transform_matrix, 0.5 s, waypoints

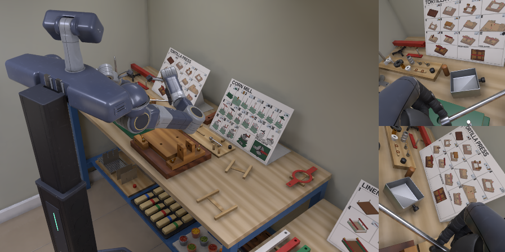R 608 38 209, 0 0 -100, 88 48 0, 0, tips 15 39 124, 16 54 125, 7 44 73, -10 41 65, -22 39 59. L 508 216 211, 15 -28 -95, -88 -48 0, 4, tips 15 -34 124, 16 -60 126, 7 -45 63, -10 -42 56, -22 -42 51. Base. Camera -733 -1027 1172, 69 48 -54, 58 -81 1
right matrix: -0.484 0.875 0.000 0.608 0.875 0.484 -0.001 0.038 -0.001 -0.001 -1.000 0.209; gripper: 0.000; thumb: 0.015 0.039 0.124; index: 0.016 0.054 0.125; middle: 0.007 0.044 0.073; ring: -0.010 0.041 0.065; little: -0.022 0.039 0.059
left matrix: 0.454 -0.878 0.148 0.508 -0.834 -0.478 -0.275 0.216 0.313 0.001 -0.950 0.211; gripper: 0.004; thumb: 0.015 -0.034 0.124; index: 0.016 -0.060 0.126; middle: 0.007 -0.045 0.063; ring: -0.010 -0.042 0.056; little: -0.022 -0.042 0.051
base: 0.000 0.000 0.000

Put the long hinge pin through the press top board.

right matrix: -0.484 0.875 0.001 0.607 0.875 0.484 0.000 0.036 0.000 0.001 -1.000 0.209; thumb: 0.015 0.040 0.124; index: 0.017 0.054 0.125; middle: 0.007 0.044 0.072; little: -0.021 0.039 0.059
left matrix: 0.454 -0.878 0.148 0.508 -0.835 -0.478 -0.274 0.214 0.311 0.000 -0.950 0.212; gripper: 0.000; thumb: 0.016 -0.046 0.121; index: 0.018 -0.048 0.121; ring: -0.010 -0.042 0.057; little: -0.021 -0.041 0.051
base: -0.060 -0.120 0.303
